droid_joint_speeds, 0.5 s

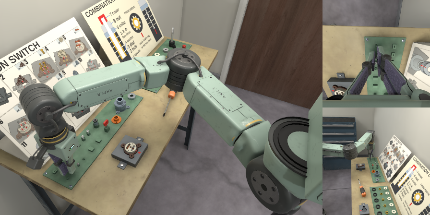R joints 37 95 -83 100 -84 96 -28, 726 117 860, 1 0 -100, 100 3 1, 4. Torso joints 611. Base. Camera 359 332 1457, 28 -65 -71, -90 -43 4

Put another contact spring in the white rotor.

[0.38, 0.01, 0.17, 0.35, 0.11, 0.11, 0.00, 1.00, 0.000, 0.000, 0.000, 0.000]
